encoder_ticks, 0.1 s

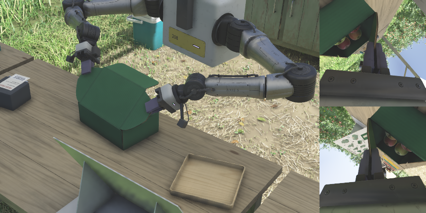R joints 75 54 -78 126 57 -42 -30, 507 -110 966, 54 66 -53, -67 -5 -74, 2. L joints 92 73 -98 125 79 -27 -52, 499 238 966, 57 -63 -53, 67 -2 74, 2. Torso joints 231. Base. Camera 1420 1267 1846, -58 -62 -54, -74 68 1
2905,2663,1161,3481,2697,1574,1706,2,3097,2880,931,3473,2948,1743,1458,2,231,0,0,2048

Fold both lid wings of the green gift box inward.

2933,2636,1151,3410,2787,1579,1646,3,3105,2839,939,3404,3038,1718,1402,3,231,0,0,2048
